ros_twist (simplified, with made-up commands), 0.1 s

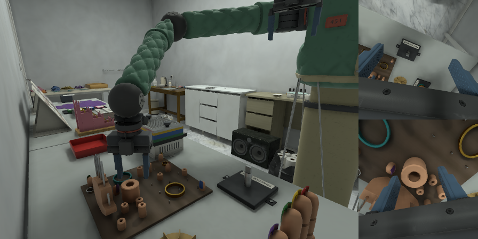R 896 -383 880, 0 0 -100, -64 77 0, 64. L 441 -134 1261, 0 0 -100, 0 100 0, 110. Base. Camera 1161 32 1167, -72 -64 -27, -66 75 -2

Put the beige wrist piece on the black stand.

right_twist: {linear: {x: 0.023, y: -0.003, z: -0.020}, angular: {x: 0.02, y: -0.08, z: 1.30}}
right_gripper: {position: 0.064}
left_twist: {linear: {x: 0.000, y: 0.000, z: 0.000}, angular: {x: 0.00, y: 0.00, z: 0.00}}
left_gripper: {position: 0.110}
cmd_vel: {linear: {x: 0.000, y: 0.000}, angular: {z: 0.00}}
